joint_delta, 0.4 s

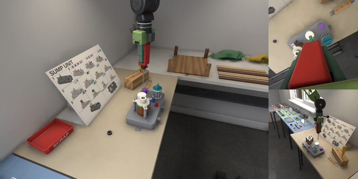R joints 6 36 105 0 39 -10, 822 -80 266, 0 -1 -100, 8 -100 1, 41. Torso joints 761. Camera 387 480 546, 56 -63 -53, -75 -66 -2

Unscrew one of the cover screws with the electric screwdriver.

R468456595501453531490
